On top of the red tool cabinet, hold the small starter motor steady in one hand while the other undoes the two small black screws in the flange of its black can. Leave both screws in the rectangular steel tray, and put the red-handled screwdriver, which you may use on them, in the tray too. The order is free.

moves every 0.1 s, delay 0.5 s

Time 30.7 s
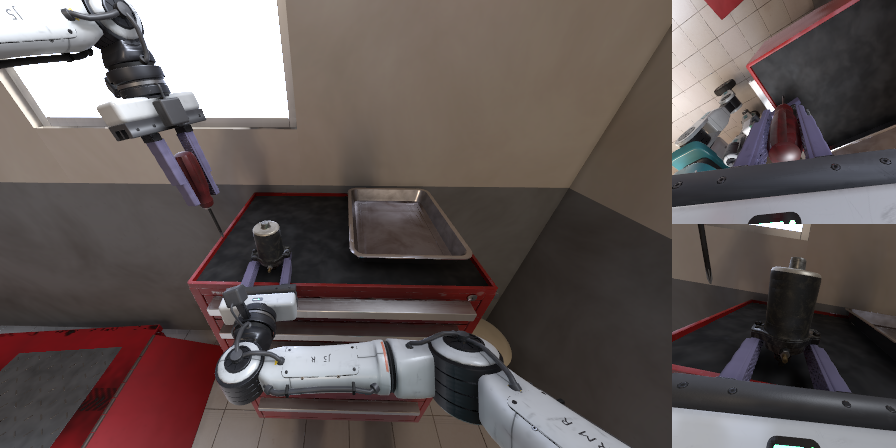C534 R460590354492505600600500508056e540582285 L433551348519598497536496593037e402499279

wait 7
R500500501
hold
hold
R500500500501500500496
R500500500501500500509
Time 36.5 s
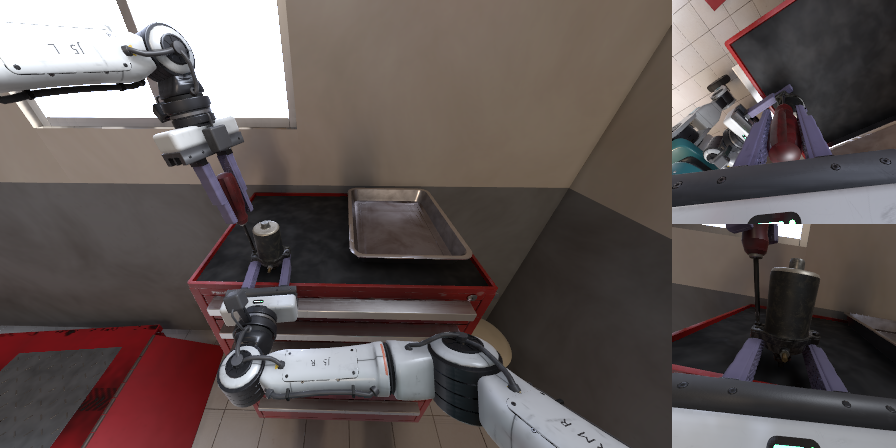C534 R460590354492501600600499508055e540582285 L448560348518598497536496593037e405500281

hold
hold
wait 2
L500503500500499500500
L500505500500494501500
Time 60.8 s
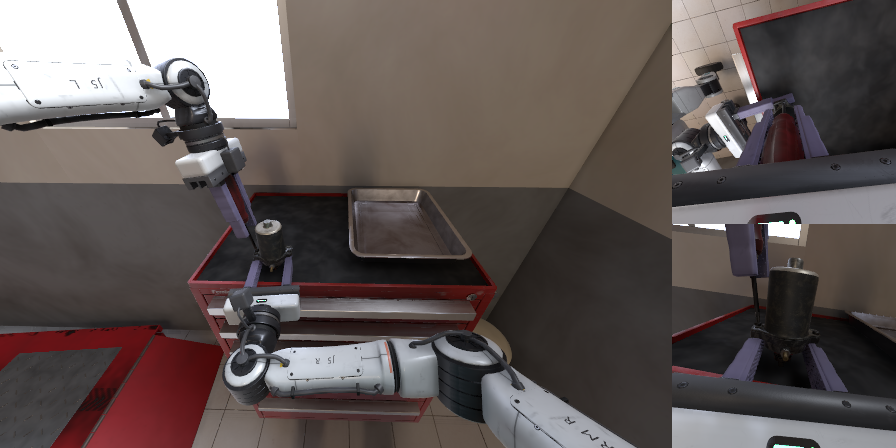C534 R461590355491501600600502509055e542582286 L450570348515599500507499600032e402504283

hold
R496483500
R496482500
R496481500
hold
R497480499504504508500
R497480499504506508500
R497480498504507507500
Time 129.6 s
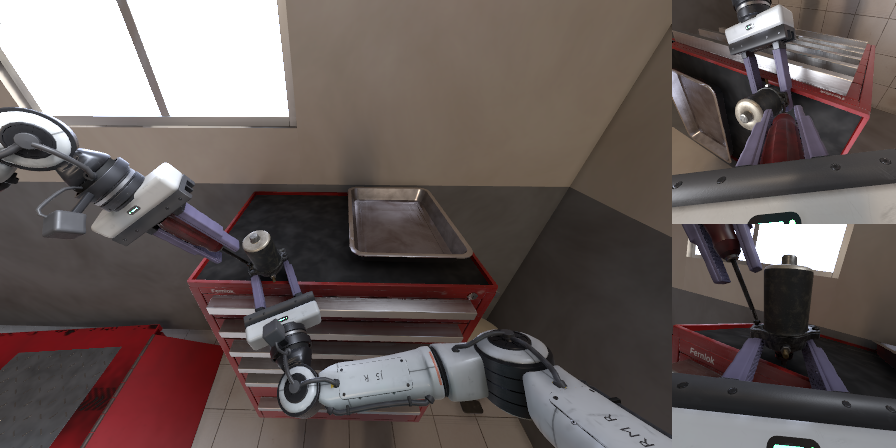C534 R459589346461485591592491538055e558584286 L445572333545585528424553462032e368529257

L499507499473452486500
L499507499473452486500
L500507499474452486500
L500507499474452486500e502493501
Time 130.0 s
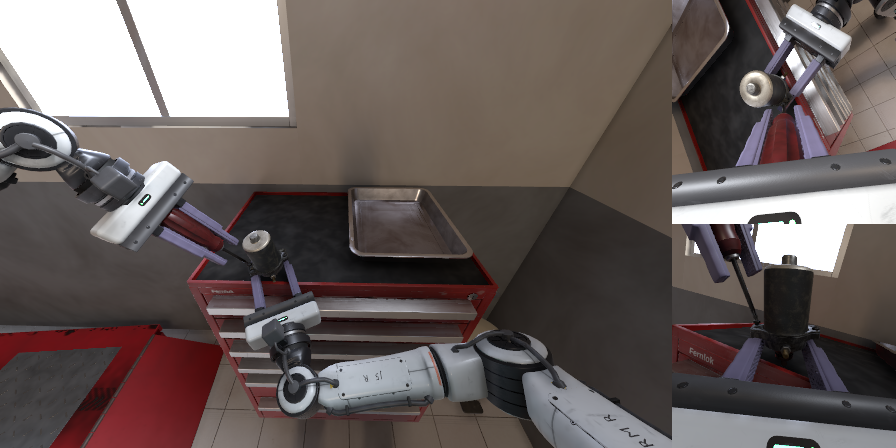C534 R459588346461485591592491538055e558584286 L445572333545585529486538409032e368528256

L500507499473452486500
L500507498473451486500
L500507498473451486500
L500507498473452486500
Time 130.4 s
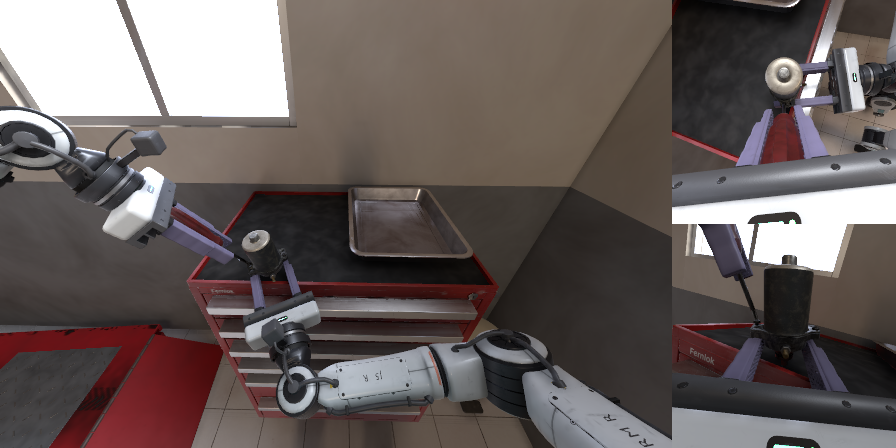C534 R458588346461485591592491538055e558584286 L445571333545584529557498418032e368527256

L500507499473452486500
L500507499473452486500e503493503
L500507498473452486500e503492502
L500507498474452486500e503493502
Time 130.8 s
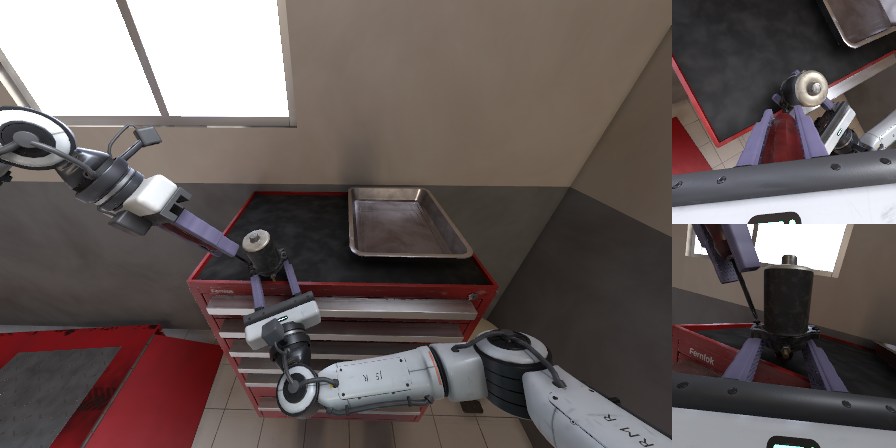C534 R459588346461485591592491538055e558584286 L445571333545585529589458484032e368525255

R499496499 L501507498474452486500
L501507498473452486500
L500506499475455487500
R499498500500500501500 L500502499484472492500
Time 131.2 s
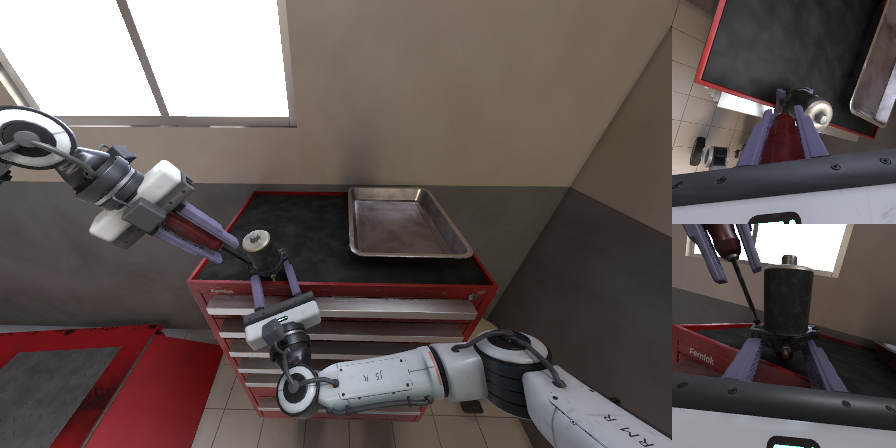C534 R459588346461485591592491538055e558584286 L445572333545585529560448561032e369523255

R500501500500500500500 L500499499495492498500
L501497498503507502500
L501497498509518506500
L500497499516530510500
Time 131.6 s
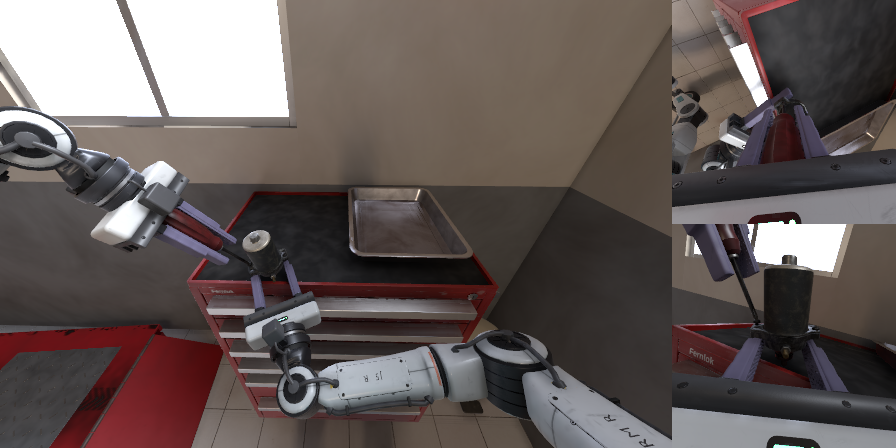C534 R459588346461485591592491538055e558584286 L445572333544585529490473596032e369522255

L500499500521540513500e500501500
L500499500523545514500
L500499500524546515500
L499500500525546515500
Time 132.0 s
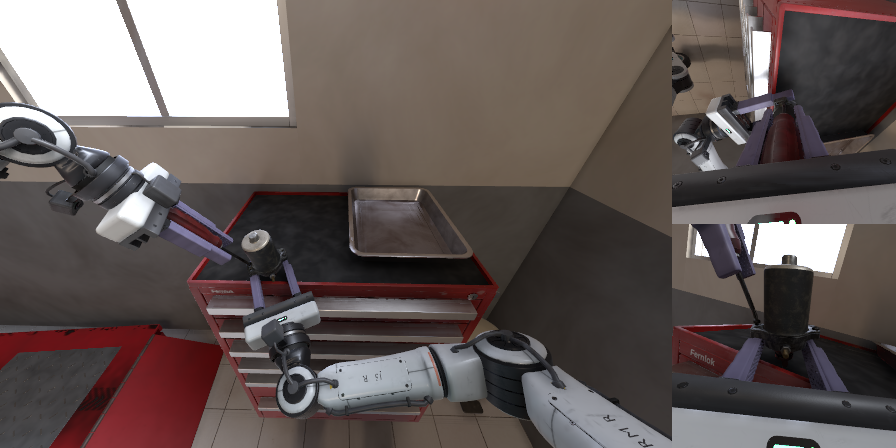C534 R458588346461484591592491538055e558584286 L445571332544585528482478596032e369522255

L500500500525546515500
L500500500524545515500e500500500
L500500500524545515500
L500499500524546515500
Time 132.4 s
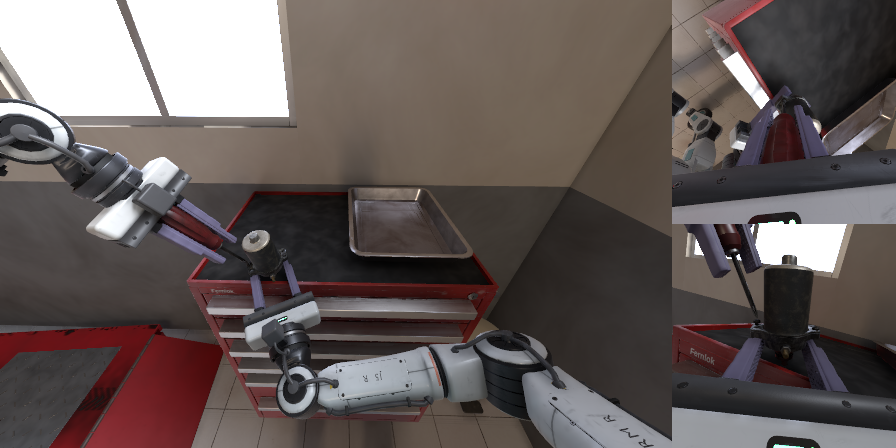C534 R458588346461484591592491538055e558584286 L445570332544585528544452576032e369523255

L500499500524546515500
L500500500524546515500
L500500500524546516500
L500500500525546515500e500501500
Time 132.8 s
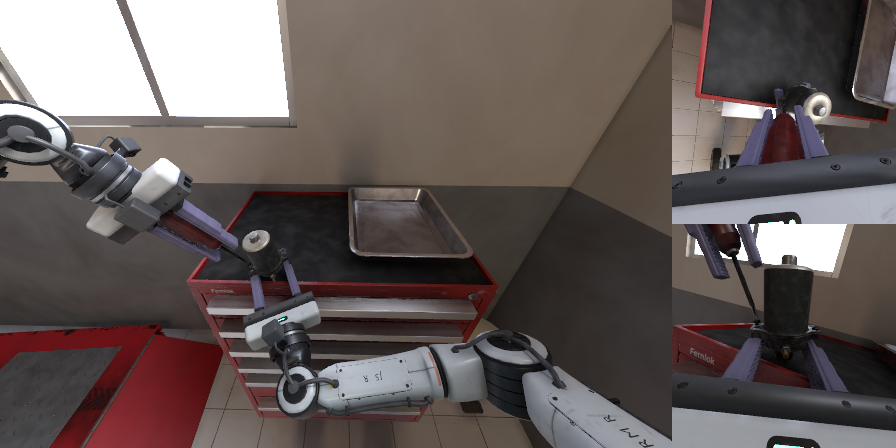C534 R458588346461484591592491538055e558584286 L445570332544585529587452509032e368524255

L500500500524546515500
L500499500524546515500
L500500500524546516500
L500500500524546515500
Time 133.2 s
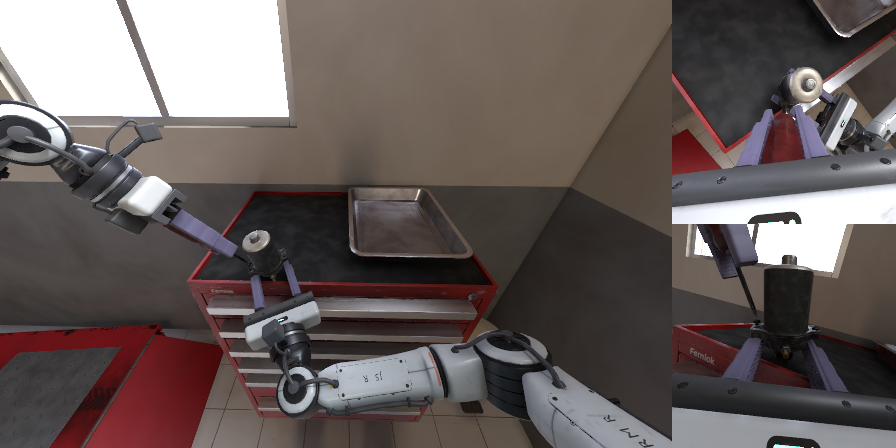C534 R459588346461484591592491538055e558584286 L445570332545585528575482436032e368526256

L500500500524546515500e500501500
L500500501524546515500
L500499501524547516500
L500500500524546516500
